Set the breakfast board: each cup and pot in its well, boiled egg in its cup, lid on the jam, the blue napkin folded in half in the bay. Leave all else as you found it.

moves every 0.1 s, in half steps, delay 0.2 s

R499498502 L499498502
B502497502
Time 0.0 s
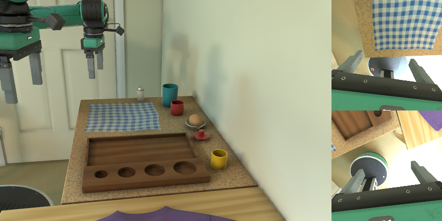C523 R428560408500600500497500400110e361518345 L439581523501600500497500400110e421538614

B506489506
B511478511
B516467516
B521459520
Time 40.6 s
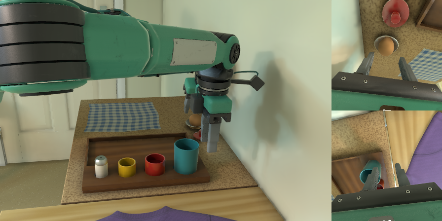C523 R528589407500600500519500402039e466518338 L529599488491590543402500478059e457537516

L496534508500498500500
L494526506
L496516506
L496508504
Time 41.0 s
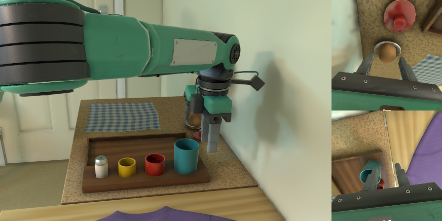C523 R528589407500600500519500402039e466518338 L530606489490590543403500477059e457541515

hold
hold
L496498502500500500479
hold
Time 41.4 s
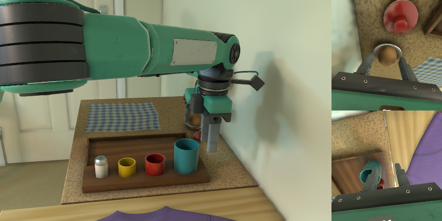C523 R528589407500600500519500402039e466518338 L529608490490590543403500477059e457543516

hold
L498496500
hold
hold
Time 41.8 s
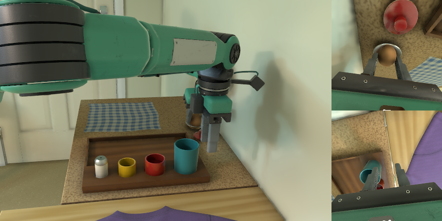C523 R528589407500600500519500402039e466518338 L529608490490590543403500477041e457543516

hold
L492484494498498496500
Re504504506 L485470483493494490500e499478516
L474466461489486483500e496470528
L463470442482478473500
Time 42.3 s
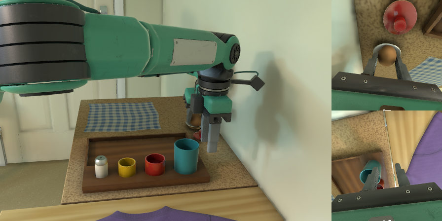C523 R528589407500600500519500402039e466518338 L529607489490590542403501476041e457542517

L454476429478472467500
L452480425476468463500
L453486423476466461500
L455488424474466461500
